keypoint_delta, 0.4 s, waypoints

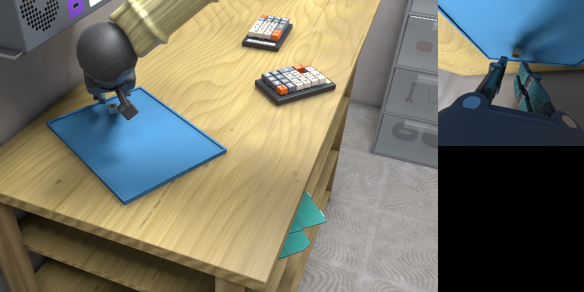R -201 481 805, -19 68 71, -97 0 -25, 25. Camera 539, 1 61 79, 100 -1 0

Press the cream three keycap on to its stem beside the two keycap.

R500500502499500500500500499
